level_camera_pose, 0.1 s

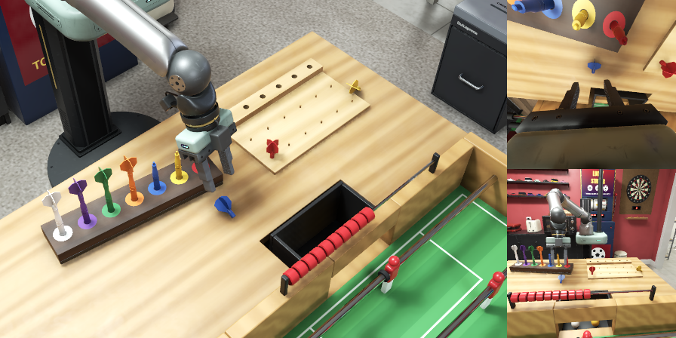R -50 1030 867, 22 95 -24, 59 7 81, 47. Base. Camera 1130, 1 76 65, 100 -1 0
R487758467522595476559507581047 B500500500

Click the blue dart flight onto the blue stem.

R489765466519596480570501572047
